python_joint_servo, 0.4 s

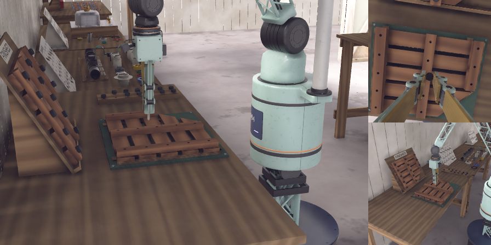R joints -21 28 123 -3 29 24, 605 211 116, 1 -2 -100, -1 -100 2, 20. Torso joints 65. Base. Camera 857 1799 613, -22 -92 -33, -97 23 -1
arm.servo_j([-0.364, 0.490, 2.148, -0.045, 0.502, 0.410])
arm.gripper.move(0.020)
torso.move(0.065)
base.move(0.000, 0.000, 0.000)

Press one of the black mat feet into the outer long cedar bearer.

arm.servo_j([-0.515, 0.519, 2.084, -0.001, 0.535, 0.521])
arm.gripper.move(0.000)
